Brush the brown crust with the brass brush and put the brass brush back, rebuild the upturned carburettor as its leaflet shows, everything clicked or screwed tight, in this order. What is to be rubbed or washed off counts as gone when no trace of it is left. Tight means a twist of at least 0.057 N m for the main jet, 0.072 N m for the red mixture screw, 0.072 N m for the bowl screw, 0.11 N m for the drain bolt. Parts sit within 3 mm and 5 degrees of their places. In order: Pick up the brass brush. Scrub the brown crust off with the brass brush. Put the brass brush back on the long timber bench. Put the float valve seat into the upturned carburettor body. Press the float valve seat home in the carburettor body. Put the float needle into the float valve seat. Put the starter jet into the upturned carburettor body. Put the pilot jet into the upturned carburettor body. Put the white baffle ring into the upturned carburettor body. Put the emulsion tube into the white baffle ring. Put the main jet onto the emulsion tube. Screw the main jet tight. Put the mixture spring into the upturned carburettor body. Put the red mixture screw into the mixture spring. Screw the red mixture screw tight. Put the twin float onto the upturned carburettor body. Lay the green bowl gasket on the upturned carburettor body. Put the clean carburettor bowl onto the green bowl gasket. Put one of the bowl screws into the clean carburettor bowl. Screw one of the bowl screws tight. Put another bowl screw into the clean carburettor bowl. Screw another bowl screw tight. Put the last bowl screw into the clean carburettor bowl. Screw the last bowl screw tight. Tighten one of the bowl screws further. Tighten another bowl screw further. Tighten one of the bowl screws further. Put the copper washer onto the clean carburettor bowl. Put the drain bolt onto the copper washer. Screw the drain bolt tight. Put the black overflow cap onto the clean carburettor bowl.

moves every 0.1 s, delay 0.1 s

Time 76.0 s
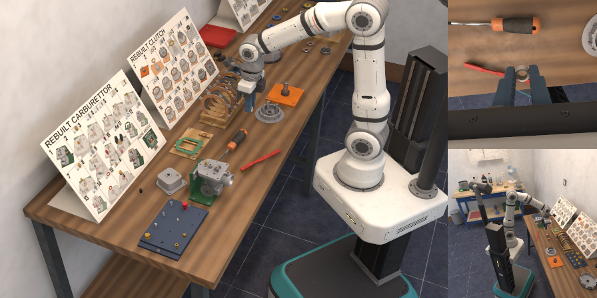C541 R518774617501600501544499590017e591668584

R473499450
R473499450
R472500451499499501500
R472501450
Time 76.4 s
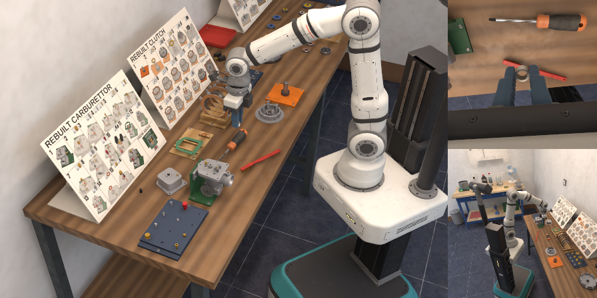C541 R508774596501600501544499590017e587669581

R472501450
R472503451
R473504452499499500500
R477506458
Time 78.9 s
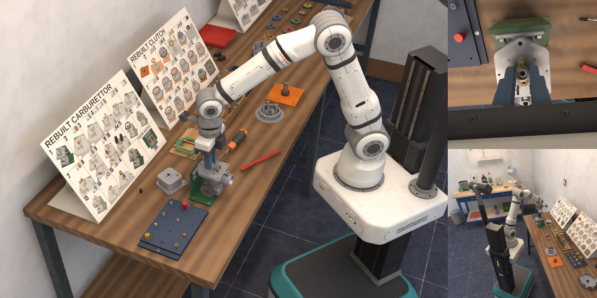C541 R488783560501600500541499591017e566675572

hold
hold
R501500500500500500510
R501500500500500500508
R500500500
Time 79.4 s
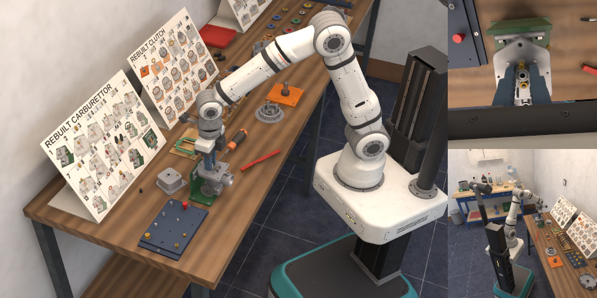C541 R488784560501600500541500591017e566676571

hold
hold
hold
R500495500
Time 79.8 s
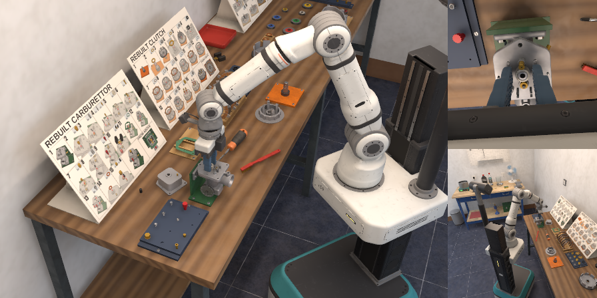C541 R488784560501600500541500591025e566676571

R500491500
R501487500
R500486499500500500492
R497487492
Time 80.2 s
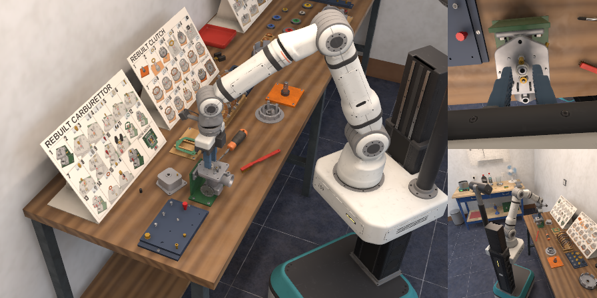C541 R488780560501600500541500591025e567675572

R492490482
R487498469
R483505459
R482511454
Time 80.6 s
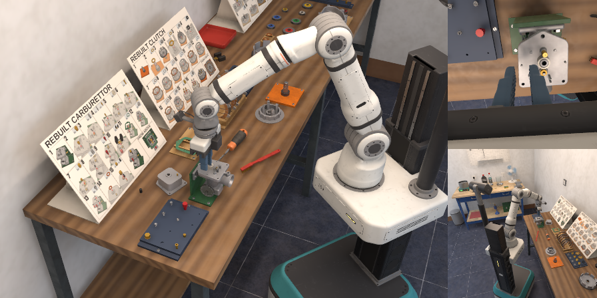C541 R484778551501600500541499591017e566676569

R482514453
R482516454
R482518454
R482519455
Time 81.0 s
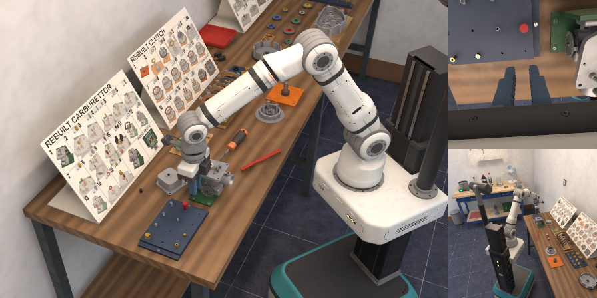C541 R477784531501600501541499591017e556682560

R482520455
R482522456
R484523458
R486523465
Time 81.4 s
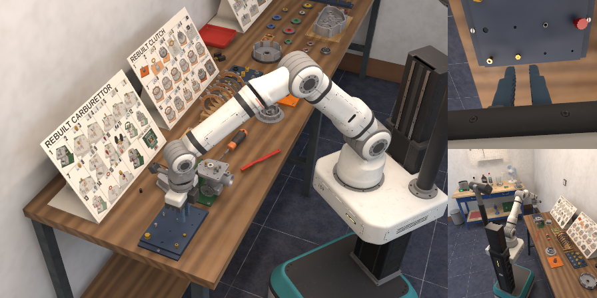C541 R470793513501600501541499591017e546692549

R489521473499501501500
R493517483
R496512491499500500500
R499506496
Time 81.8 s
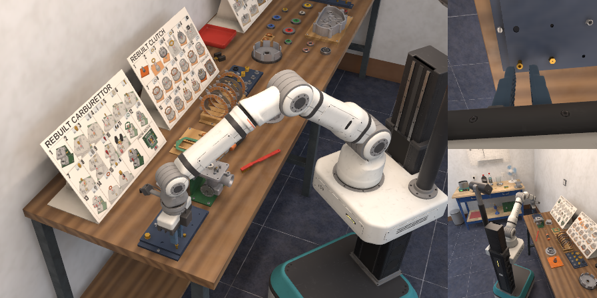C541 R466801502501600501542499591017e540701542

R500502499
hold
hold
hold
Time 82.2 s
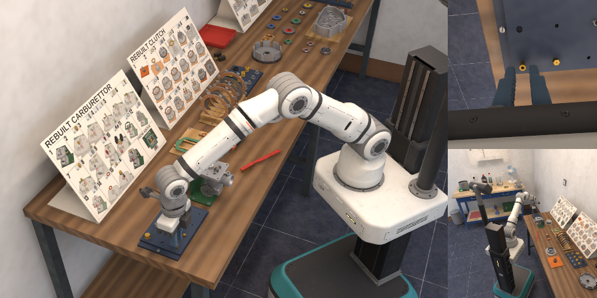C541 R465802502501600500542500591017e539703541

R500504500
R500508500
R500510500
R500509500
hold
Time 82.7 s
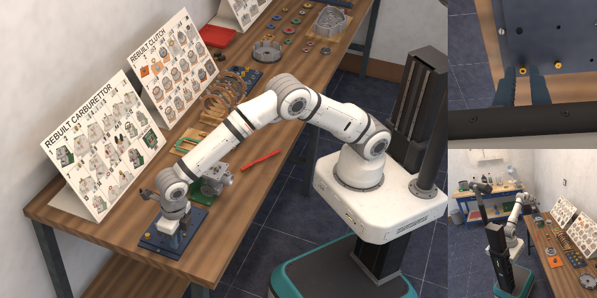C541 R465805502501600500542500591017e538704541

hold
hold
R501500500500500500493
hold
hold
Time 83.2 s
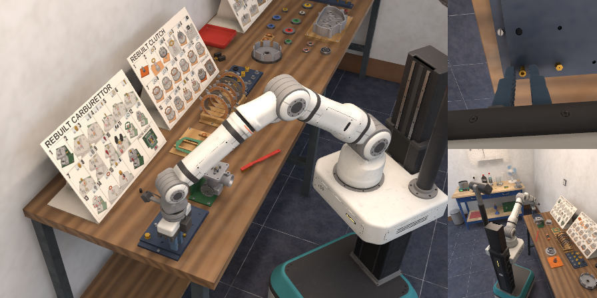C541 R466806502501600500542500591017e538704541

hold
R500499500500500500497
hold
hold
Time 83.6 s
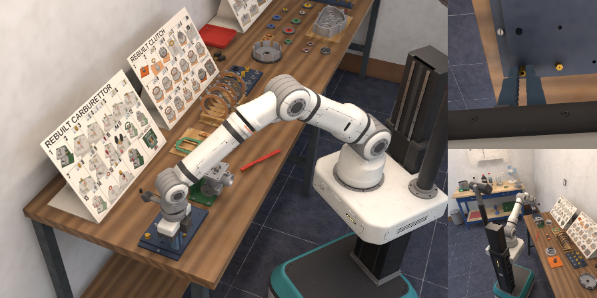C541 R466806502501600500542500591008e538704541

R500500501
R500500501500500500497
hold
R500500500
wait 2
R500494500
R500488501
R503481507
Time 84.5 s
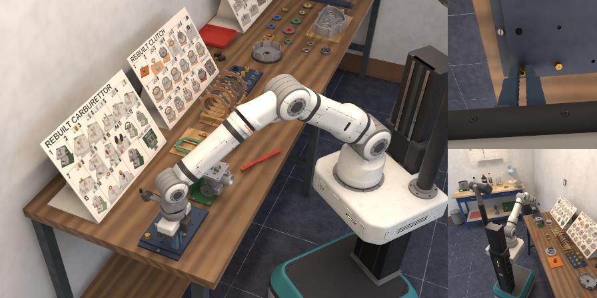C541 R465805502501600500542500591008e538704541

R506477515
R511473527
R515471537
R517471543
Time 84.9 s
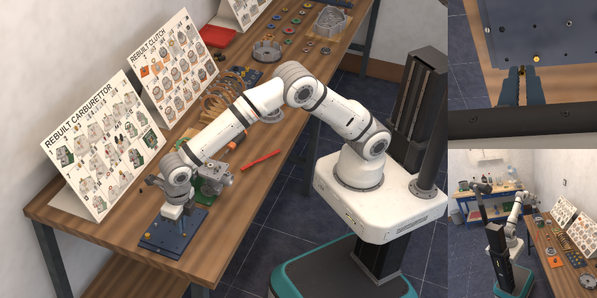C541 R469795510501600500542500591008e543697545

R518472545
R518475546
R518476546
R519477547
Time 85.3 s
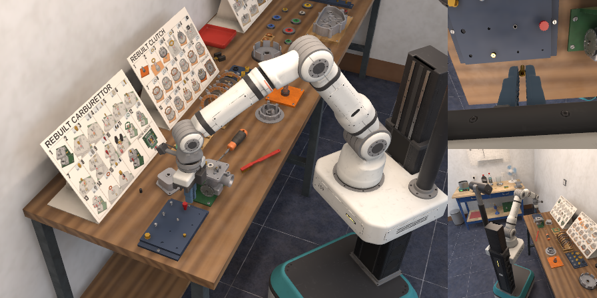C541 R476784529501600499542500591008e553685557

R519479547
R519481548
R518484547
R516490541
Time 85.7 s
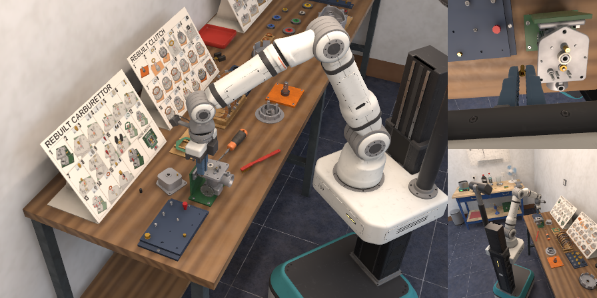C541 R484775549501600499542500591008e564677567

R513497533
R508506519
R503510508
R500508502
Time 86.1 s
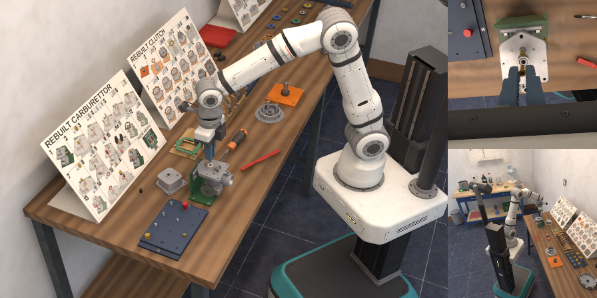C541 R488775560501600499542500591008e570674572

hold
hold
hold
hold
R500501499
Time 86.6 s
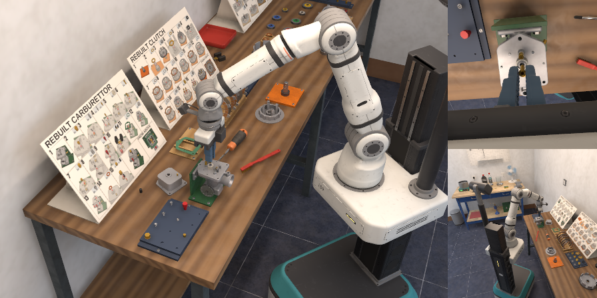C541 R488776561501600500542500591008e569674572

R501503499
R501505500
R500506500
R500506500
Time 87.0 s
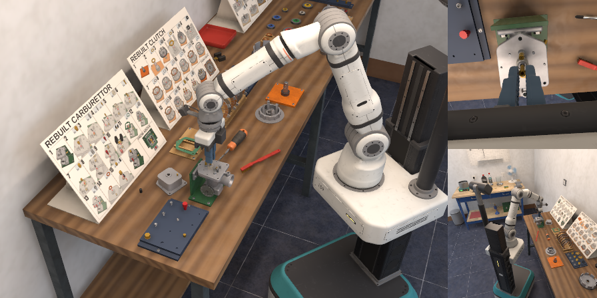C541 R488778560501600500542500591008e569674572

R500505500
R500505500
R500505500
R500506500
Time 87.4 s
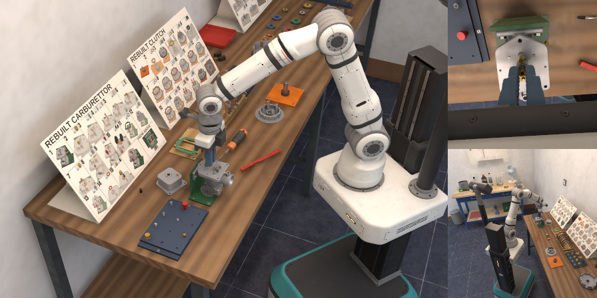C541 R488780560501600500542500591008e568675572

R500505500
R500504500
hold
hold
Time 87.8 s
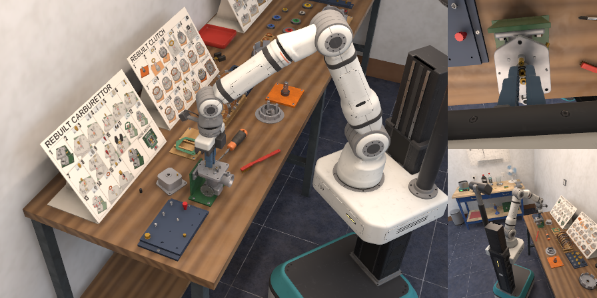C541 R488782560501600500542500591008e567675572

hold
R500500500500500500507
hold
hold
hold
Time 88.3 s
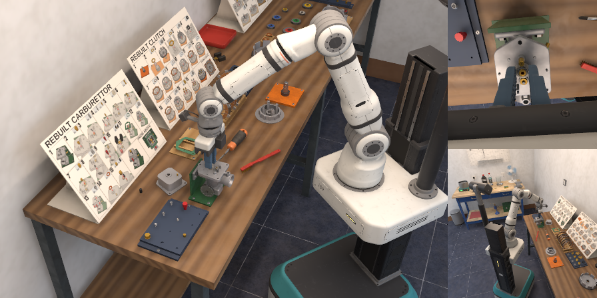C541 R488782560501600500542500591015e567675572

hold
hold
R500493500
R500487499500499500500
R497486492500495501500
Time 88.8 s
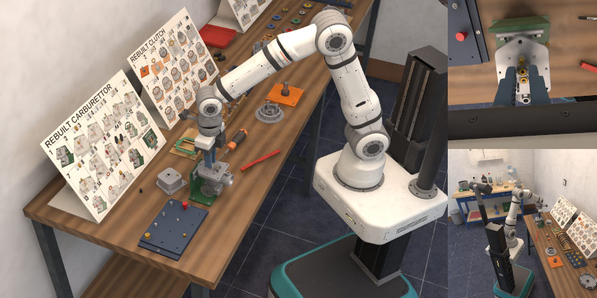C541 R488781560501600500542500591015e567675572

R493491482500490501500
R488501469500487500500
R485510460500487499500
R483517455500489500500
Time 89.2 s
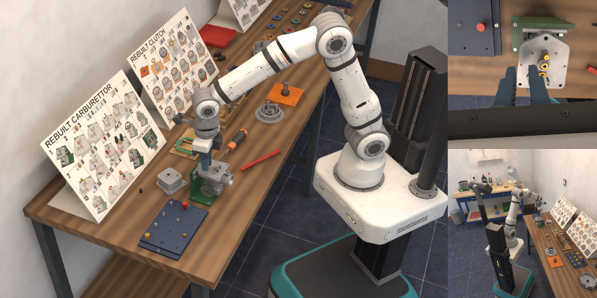C541 R485779551500600500528500596015e566676569

R482520454500490500500
R483523455500490500500
R483525456499490500500
R484527458499490501500
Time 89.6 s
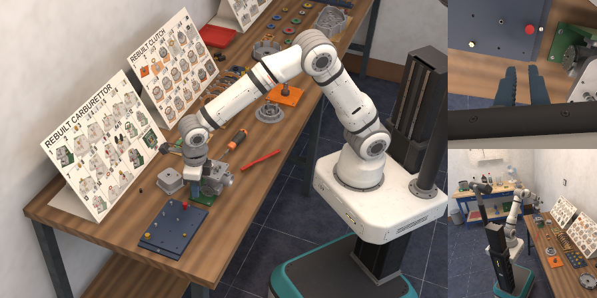C541 R478788532501600501513499599015e555683560

R485527460499490501500
R487527465500490500500
R489525473500491500500
R493520484499492500500
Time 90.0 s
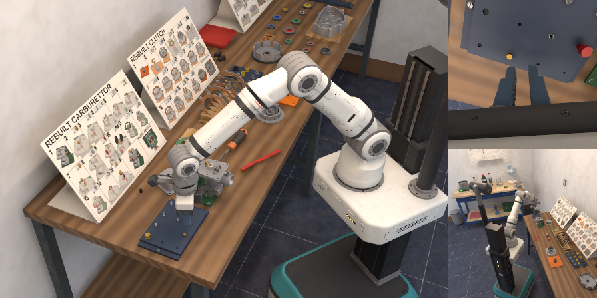C541 R472799516501600501498499600015e546692550

R497513492499493501500
R500507497
hold
R500500500
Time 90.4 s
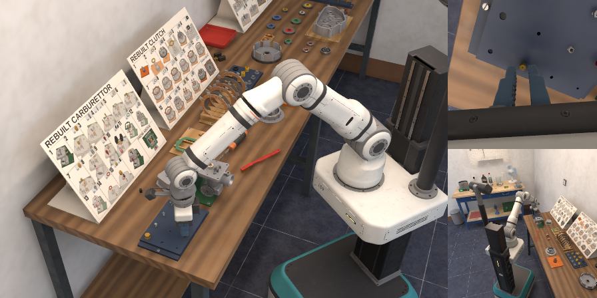C541 R471804513500600500491500600015e542697547

hold
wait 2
R500504500
R500508500
R500510500500500499500
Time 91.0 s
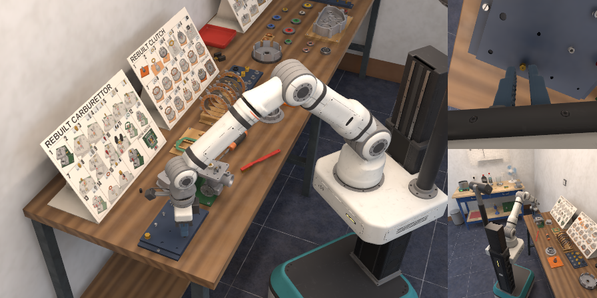C541 R470804513500600500491500600015e542697547

R500508500
R500504501
hold
hold
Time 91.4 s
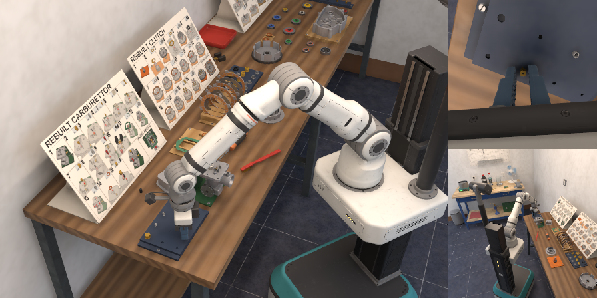C541 R470808513501600500491500600015e541699546

R500500500500500500494
hold
hold
hold
R500500500500500500497
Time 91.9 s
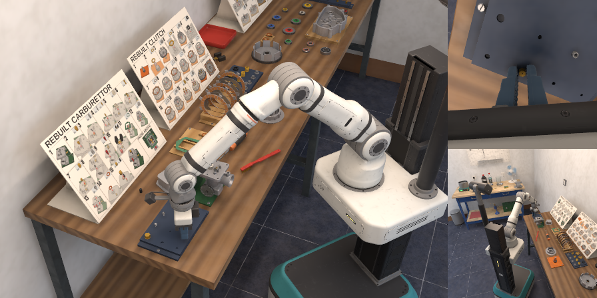C541 R470808513501600500491500600008e541699546

hold
hold
R501500500500500500497
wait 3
R500495500
R500489501
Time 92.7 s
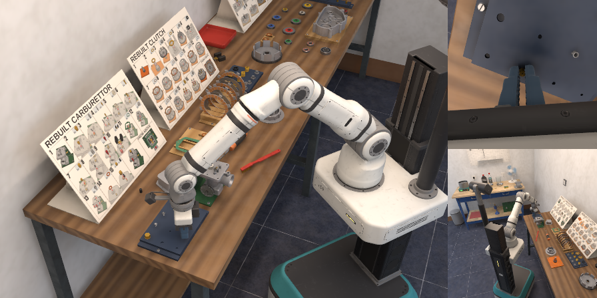C541 R470808513501600500491500600007e541699546

R503482506
R505477513
R509472524500501500500
R513470534
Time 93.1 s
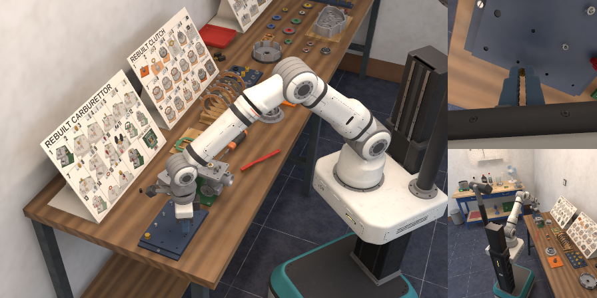C541 R471802515501600500491500600007e544695549

R516470541500501500500
R516472542500501500500
R516473543
R517475544501501500500
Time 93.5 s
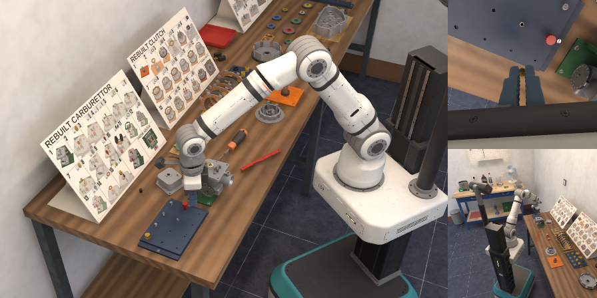C541 R477789531501600499492501600007e553684558

R517477545
R517479544500501500500
R515483540500502499500
R513488534
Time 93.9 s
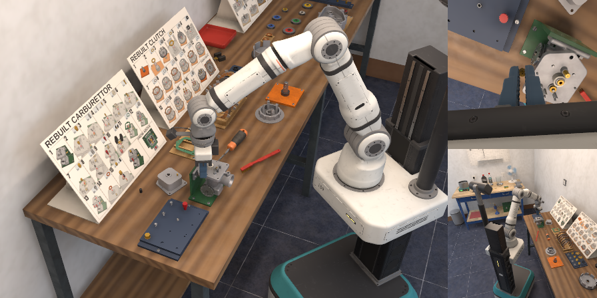C541 R484779550500600499493501600007e564677568

R508496523501501500500
R505502513
R502503505
hold
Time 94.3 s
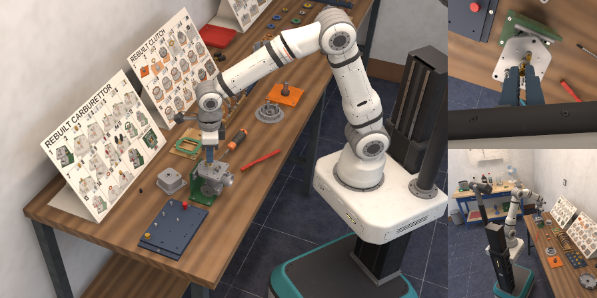C541 R488777560500600499495501600007e569674572

hold
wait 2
R500501500
R500502500
R500503500
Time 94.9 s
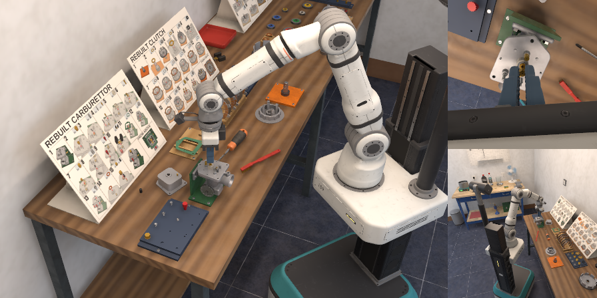C541 R488777560500600500495500600007e569674572

R500504500
R500505500
R500506500
hold
